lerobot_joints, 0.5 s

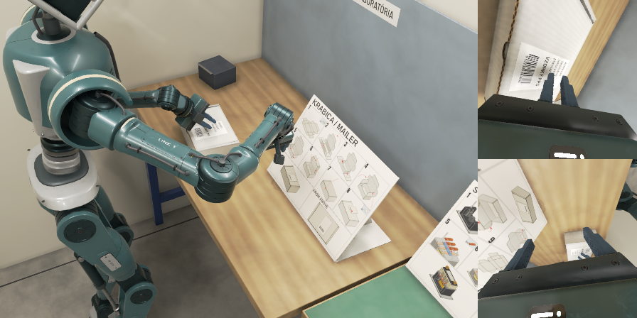R joints 67 52 -76 90 93 -67 -53, 512 -208 185, 9 41 -91, -99 8 -6, 96. L joints 12 16 -44 110 -15 -81 -36, 466 100 102, 68 8 -73, 72 10 68, 14. Torso joints 479. Base. Camera -72 -1196 1136, 34 68 -65, 90 -44 1
{"right_j1.pos": 67.4, "right_j2.pos": 51.7, "right_j3.pos": -76.1, "right_j4.pos": 90.4, "right_j5.pos": 93.4, "right_j6.pos": -67.4, "right_j7.pos": -52.9, "right_grip.pos": 87, "left_j1.pos": 12.0, "left_j2.pos": 15.5, "left_j3.pos": -43.9, "left_j4.pos": 110.5, "left_j5.pos": -14.5, "left_j6.pos": -81.4, "left_j7.pos": -36.3, "left_grip.pos": 13, "t1.pos": 479.1, "forward.pos": 0.0, "left.pos": 0.0, "turn_left.pos": 0.0}

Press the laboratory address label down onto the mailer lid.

{"right_j1.pos": 67.4, "right_j2.pos": 51.8, "right_j3.pos": -76.1, "right_j4.pos": 90.4, "right_j5.pos": 93.4, "right_j6.pos": -67.4, "right_j7.pos": -52.9, "right_grip.pos": 87, "left_j1.pos": 13.9, "left_j2.pos": 14.6, "left_j3.pos": -43.5, "left_j4.pos": 108.6, "left_j5.pos": -13.5, "left_j6.pos": -81.2, "left_j7.pos": -37.0, "left_grip.pos": 13, "t1.pos": 479.1, "forward.pos": 0.0, "left.pos": 0.1, "turn_left.pos": 0.0}
